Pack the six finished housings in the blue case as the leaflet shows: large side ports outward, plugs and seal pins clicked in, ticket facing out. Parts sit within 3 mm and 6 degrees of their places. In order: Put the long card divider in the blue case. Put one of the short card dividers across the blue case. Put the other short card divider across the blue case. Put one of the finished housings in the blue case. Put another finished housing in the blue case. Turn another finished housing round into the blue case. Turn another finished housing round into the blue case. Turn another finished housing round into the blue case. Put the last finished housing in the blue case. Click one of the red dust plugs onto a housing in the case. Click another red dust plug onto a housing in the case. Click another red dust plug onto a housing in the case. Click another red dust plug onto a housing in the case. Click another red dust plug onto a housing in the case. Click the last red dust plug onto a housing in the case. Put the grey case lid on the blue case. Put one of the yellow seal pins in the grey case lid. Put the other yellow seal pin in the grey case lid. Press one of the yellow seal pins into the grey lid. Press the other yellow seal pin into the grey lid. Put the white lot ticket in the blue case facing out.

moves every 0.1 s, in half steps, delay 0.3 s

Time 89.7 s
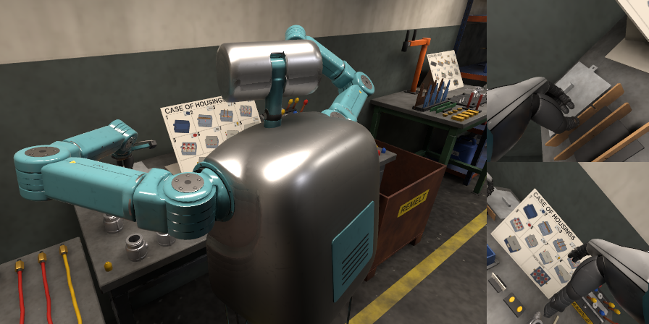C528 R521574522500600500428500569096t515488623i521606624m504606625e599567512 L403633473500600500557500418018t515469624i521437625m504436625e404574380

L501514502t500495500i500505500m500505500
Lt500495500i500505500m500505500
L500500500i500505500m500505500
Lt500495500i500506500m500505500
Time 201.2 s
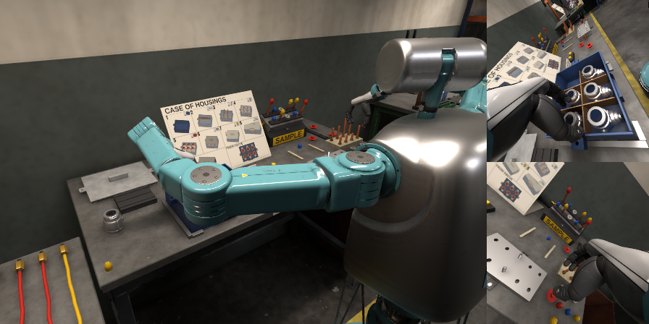C528 R616608541500600499443501582045t515516624i521577626m504576625e703563510 L456621444501600498459499409058t515490624i521417626m504417625e485579368

L461496490501462502500
L461496490501462502500
L461496490501462502500
L461496490499462503500
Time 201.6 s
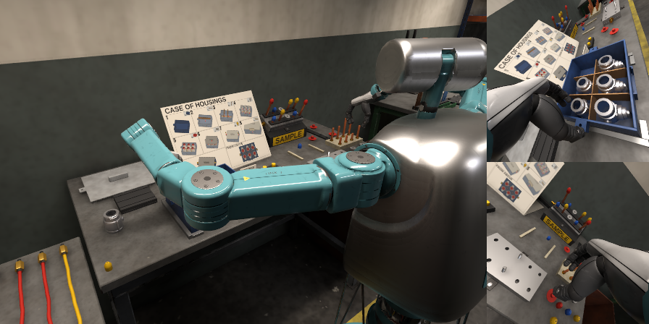C528 R616608540500600499443501582045t515516624i521577626m504576625e703563510 L448620442502600498486499401058t515490624i521417626m504417625e486579365

L461496490499462503500
L463498489500462500500
L463500489500462500500
L461500490501462502500
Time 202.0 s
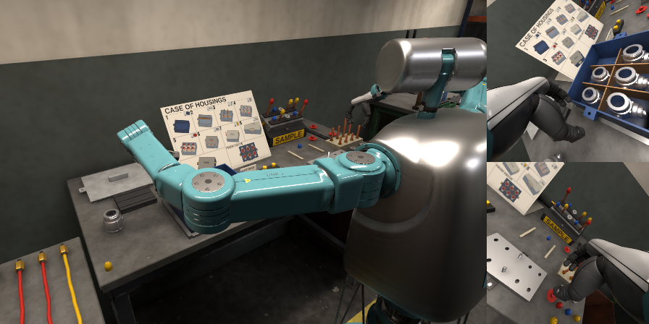C528 R616608541500600499443501582045t515516624i521577626m504576625e703563510 L440619440501600498514498401058t515490624i521417626m504417625e486579363

L461498490501462502500
L461498488501460502500
L461500490501462502500e499494503
L461502490500462500500e499490507
